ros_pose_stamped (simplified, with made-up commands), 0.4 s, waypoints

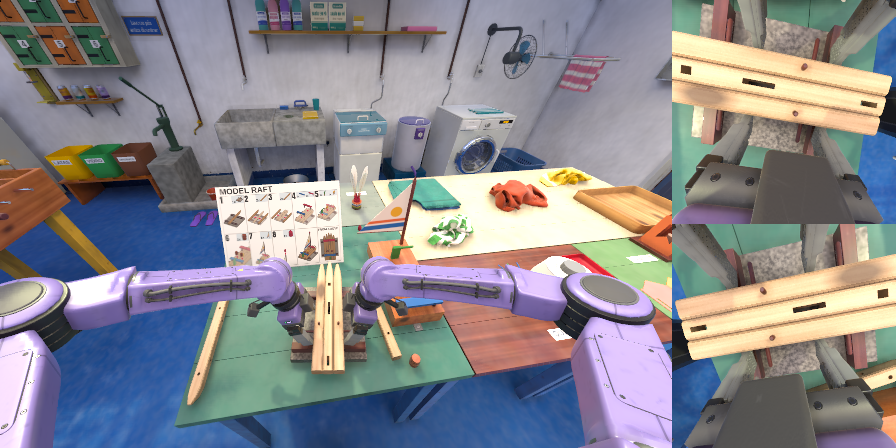R 434 -51 61, 1 30 -95, 100 -3 0, 85. L 437 60 62, -1 -31 -95, -100 3 0, 84. Base. Head -2 39. Camera 136 -3 655, 77 -3 -63, -4 -100 0
right_pose: {position: {x: 0.4337, y: -0.0509, z: 0.0608}, orientation: {x: -0.710, y: -0.688, z: -0.110, w: 0.107}}
right_gripper: {position: 0.0850}
left_pose: {position: {x: 0.4369, y: 0.0597, z: 0.0617}, orientation: {x: 0.688, y: -0.709, z: 0.109, w: 0.110}}
left_gripper: {position: 0.0842}
base: {forward: 0.0000, left: 0.0000, turn_left: 0.000}
head: {pan: -0.040, tilt: 0.688}

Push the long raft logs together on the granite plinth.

right_pose: {position: {x: 0.4340, y: -0.0429, z: 0.0608}, orientation: {x: -0.709, y: -0.684, z: -0.123, w: 0.121}}
left_pose: {position: {x: 0.4366, y: 0.0517, z: 0.0617}, orientation: {x: 0.685, y: -0.708, z: 0.119, w: 0.124}}
